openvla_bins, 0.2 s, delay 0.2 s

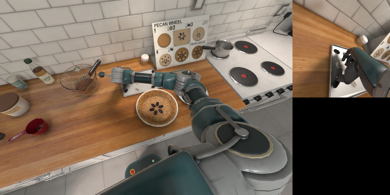R -138 -94 765, 0 52 85, 14 -84 52, 15, tips 17 26 107, 17 68 108, 6 43 74, -10 40 66, -21 39 60. Base. Head -24 58. Camera 616, 0 -52 -85

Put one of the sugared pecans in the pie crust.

129 129 129 128 128 128 41 128 128 128 128 128 128 128 128 128 128 128 128 128 128 128 128 128 128 128 128
